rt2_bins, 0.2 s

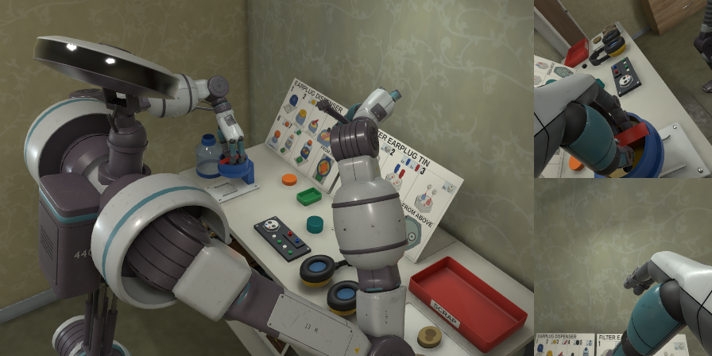R 641 -70 560, 39 74 -55, 89 -15 43, 119, tips 21 -14 152, 30 130 154, 6 130 155. L 619 497 135, -1 -3 -100, 0 100 -3, 20, tips 21 -38 153, 34 -77 155, 9 -78 154. Camera -253 -874 1193, 49 65 -58, 80 -60 0

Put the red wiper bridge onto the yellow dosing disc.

0 128 128 128 128 128 128 0 128 128 128 128 128 128 128 128 128 129 128 128 128 128 128 206 128 131 128 128 125 128 128 125 128
